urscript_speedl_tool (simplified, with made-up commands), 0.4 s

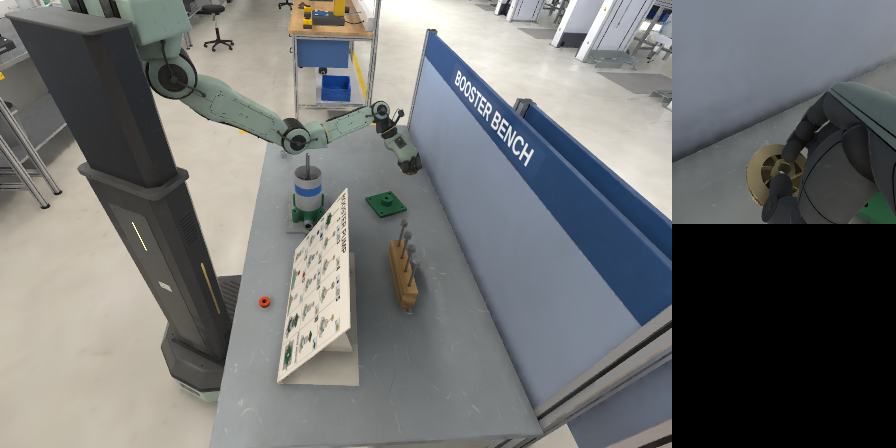R 330 738 1130, 29 94 16, 55 -3 -84, 7, tips 23 37 129, 24 72 131, 8 53 78, -14 50 70. Base. Camera 808, 3 68 73, 100 -4 0

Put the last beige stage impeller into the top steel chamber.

speedl(in_tool([0.009, 0.001, -0.024, 0.00, 0.00, 0.00]), a=5)
rq_move(255)
set_thumb([-0.001, -0.003, -0.001])
set_index([0.001, 0.003, 0.000])
set_middle([0.000, 0.001, -0.003])
set_ring([0.000, 0.002, -0.005])
set_base([0.000, 0.000, 0.000])
